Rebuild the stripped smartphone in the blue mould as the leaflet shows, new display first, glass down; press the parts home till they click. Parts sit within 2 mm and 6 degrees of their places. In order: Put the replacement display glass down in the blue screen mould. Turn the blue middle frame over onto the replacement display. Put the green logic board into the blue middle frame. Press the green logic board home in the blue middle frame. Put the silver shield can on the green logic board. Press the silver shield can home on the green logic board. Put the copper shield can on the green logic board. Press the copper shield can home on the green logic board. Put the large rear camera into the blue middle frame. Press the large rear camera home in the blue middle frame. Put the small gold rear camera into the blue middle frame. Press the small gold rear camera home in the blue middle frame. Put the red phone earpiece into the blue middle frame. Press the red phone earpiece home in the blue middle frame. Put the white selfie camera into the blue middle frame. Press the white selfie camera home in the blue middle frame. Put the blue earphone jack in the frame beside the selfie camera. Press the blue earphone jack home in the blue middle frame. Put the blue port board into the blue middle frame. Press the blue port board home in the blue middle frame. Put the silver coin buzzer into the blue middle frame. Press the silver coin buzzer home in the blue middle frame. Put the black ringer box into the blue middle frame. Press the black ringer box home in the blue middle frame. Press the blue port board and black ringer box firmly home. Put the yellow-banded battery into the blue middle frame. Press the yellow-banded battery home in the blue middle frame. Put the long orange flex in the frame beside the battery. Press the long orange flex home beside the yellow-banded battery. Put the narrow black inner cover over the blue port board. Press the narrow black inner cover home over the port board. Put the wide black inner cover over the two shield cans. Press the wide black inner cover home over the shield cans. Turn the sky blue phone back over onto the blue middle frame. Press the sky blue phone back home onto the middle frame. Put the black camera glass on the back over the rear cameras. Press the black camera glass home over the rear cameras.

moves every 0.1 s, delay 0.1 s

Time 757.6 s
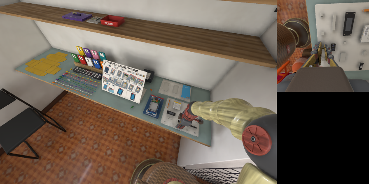C553 R579697317500600500536500593009e561546254

hold
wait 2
R500495499
R500491499
R497485501
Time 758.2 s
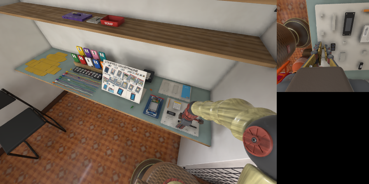C553 R579696317500600500536500593009e560546254

R491482504
R479482512
R468486520
R457492528
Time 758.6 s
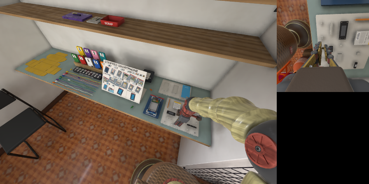C553 R573689321501600500536500593009e558544251

R449496533
R446498535
R445499534
R445499534
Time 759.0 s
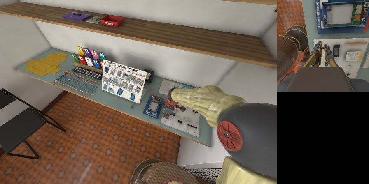C553 R551688336502600500536500593009e551545259

R447499533501501502500
R455500528
R464501523
R474502517
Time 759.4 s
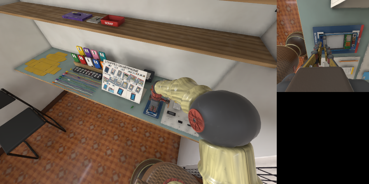C553 R528689350501600500537500593009e541551271

R482504511
R491505505
R498506501
R501504499
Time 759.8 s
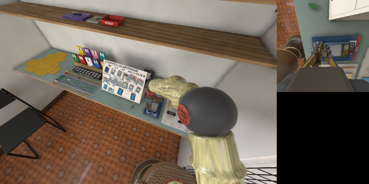C553 R523691353500600500537500593009e539553274

R501502498
Re499508502
hold
hold
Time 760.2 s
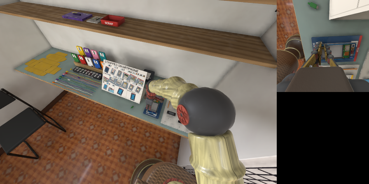C553 R523693353500600500537500593009e539554275

R500498499
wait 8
R502501498500499500500
R503504498
R503504498500499500500
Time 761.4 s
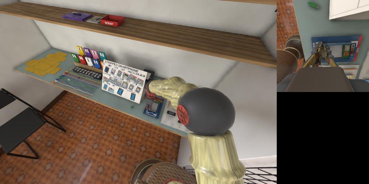C553 R524693353500600500536500593009e539555275

R502503499500499500500
R501502499
hold
R500499499
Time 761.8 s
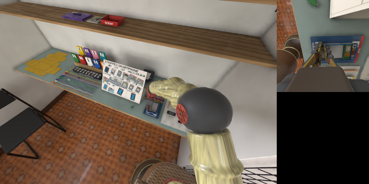C553 R524695353500600500536500593009e539556276

hold
hold
R500499499500500500507
hold
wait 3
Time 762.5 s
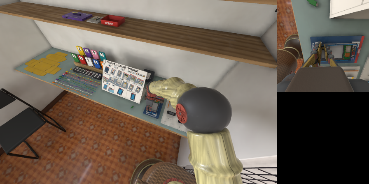C553 R524695354500600500536500593014e539556276

hold
R500498498
R500496498
R500494498
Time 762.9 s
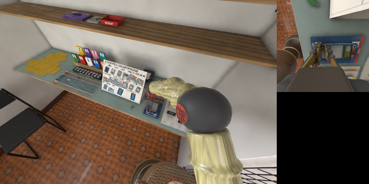C553 R524695353500600500536500593016e539556276

R501491499
R501492499
hold
hold
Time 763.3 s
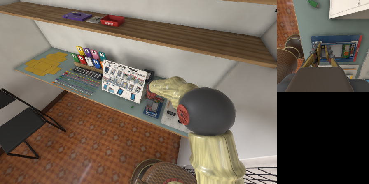C553 R524693353500600500536500593016e539555275

hold
R500498498500500500484
hold
hold
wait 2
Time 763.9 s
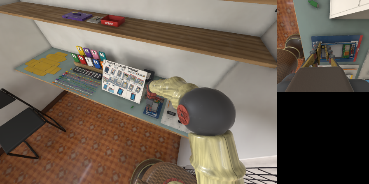C553 R524693353500600500536500593013e539555275

hold
hold
hold
R506499498
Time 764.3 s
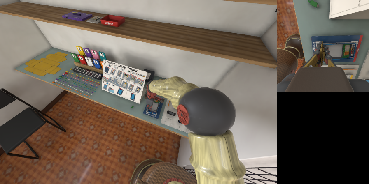C553 R524693353500600500536500593000e539555275

R517499497500501500500
R519501497500502500500
R511505498
R502509499
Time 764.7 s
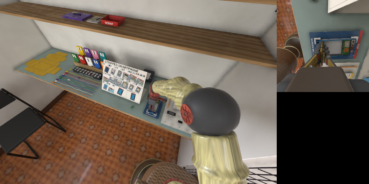C553 R529694353500600500537500593000e541554275

R499509499
R500508499
R501512498
R501516498
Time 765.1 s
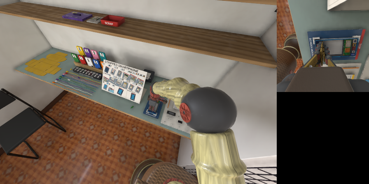C553 R530697353500600500537500593000e541556277

R501520498
R500522498
hold
hold
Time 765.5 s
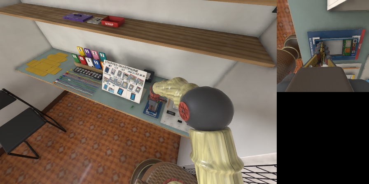C552 R529697356499600501537500593000e541557280

R501508498
R501495498
R501488498
R502483497501500500522
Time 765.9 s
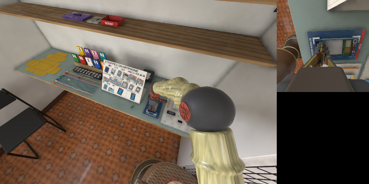C553 R530696354500600499537501593000e541556277

R509482495501500500500
R519483496
R532488497
R542492497
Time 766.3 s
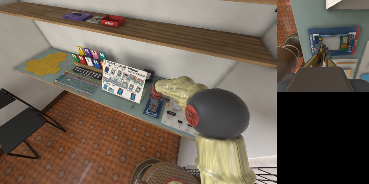C553 R534690353500600500537500593000e544553273

R551495497
R557497496
R559499496
R559499496
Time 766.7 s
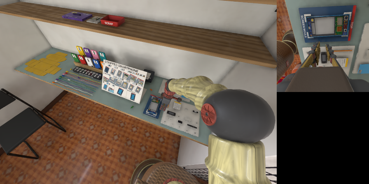C553 R555688352499600500537500593022e552551271

R560498496
R560498496
R560498496
R559499496
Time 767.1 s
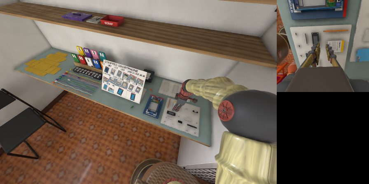C553 R580688350499600500537501593022e563552271

R559499496
R558499496
R552498496
R544499496
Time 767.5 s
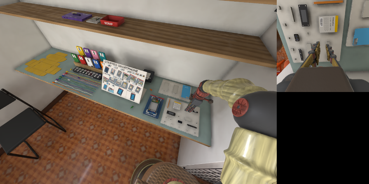C553 R606688349499600500537501593022e573555273

R533499497
R523500498
R511503499
R504504499
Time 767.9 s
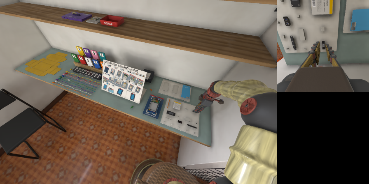C553 R621689348499600500537501593022e581558274

R500503499
R500502499500500499500
hold
hold
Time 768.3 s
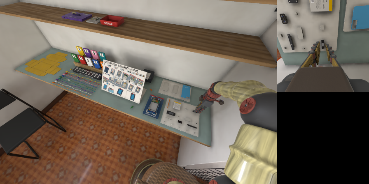C553 R622691348500600500537500593022e581558275

hold
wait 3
R500504499
R500510498
R500511498
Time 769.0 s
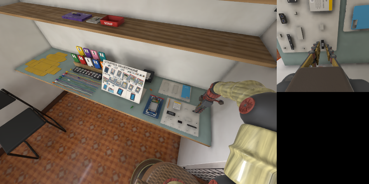C553 R622692349500600500537500593022e581559275

R501508499
R501504499
R500502499
R500501499
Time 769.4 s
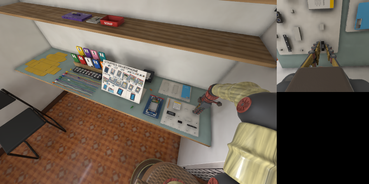C553 R622696348500600500537500593022e582561276

hold
hold
hold
R500499498
R500499498501500500487
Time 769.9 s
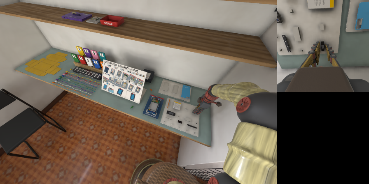C553 R622697349500600500537500593022e582561277

hold
R500498499500500500500
hold
hold
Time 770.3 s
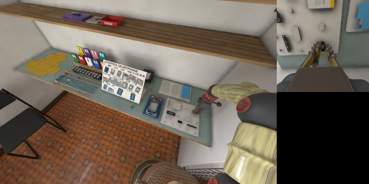C553 R622697349500600500537500593019e582561277

hold
hold
hold
R500495499
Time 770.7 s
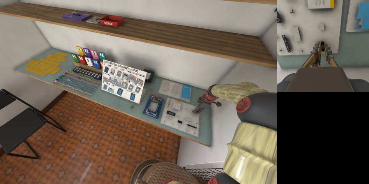C553 R621697348500600500537500593011e582561277

R500491499
R496485499
R490481499
R476482499
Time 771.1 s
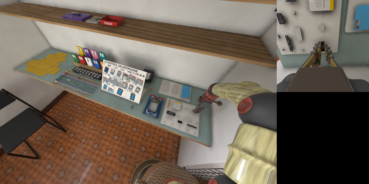C553 R620693348500600500537500593011e581560275

R462486499
R450492500
R444496501
R441498501500499501500
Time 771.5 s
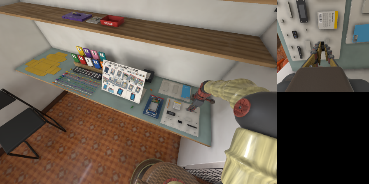C553 R602688349501600500537500593011e573554272

R441498500
R441499500
R440499500
R440499501
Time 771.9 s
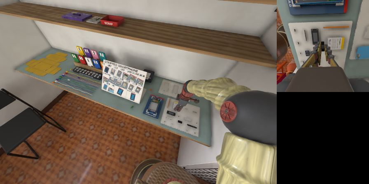C553 R577688349501600500536500593011e562551270

R440499500500499501500
R441499500
R442498500
R449499500
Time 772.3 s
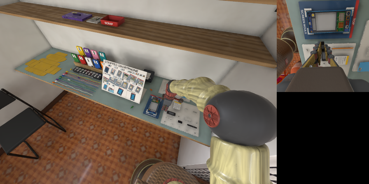C553 R551688350501600500536499593011e551550270

R457501500
R469503501
R479505500
R490506499
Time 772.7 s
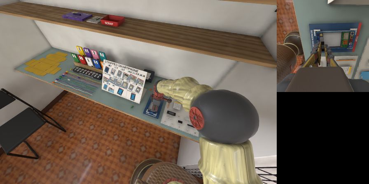C553 R534690350501600500536499593011e543552271

R497506499
R500504499
R501502499500500501500
hold
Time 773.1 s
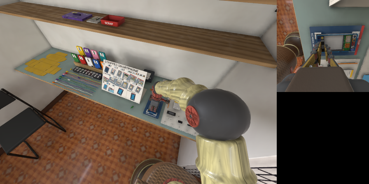C553 R533693350500600500536500593011e543553272

hold
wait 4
R499501499
R499504499
R499504498
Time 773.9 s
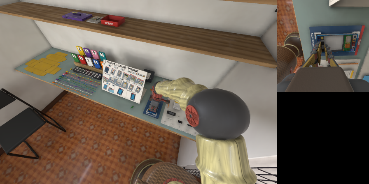C553 R533693350500600500536500593011e543553273

R500503498
R500502498
hold
R501501499
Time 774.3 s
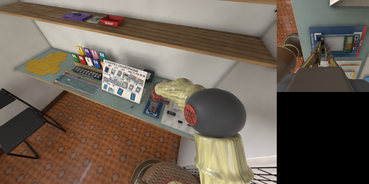C553 R532695350500600500536500593011e543554274

hold
hold
R500501499500500500506
hold
hold
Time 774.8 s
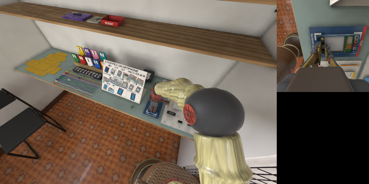C553 R532695351500600499536500593011e542554275

Re500505499
hold
hold
R501500498
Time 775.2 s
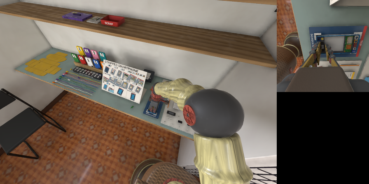C553 R532695351501600500536500593017e542555274

R501498498
R501495498
R500493498
R500493499
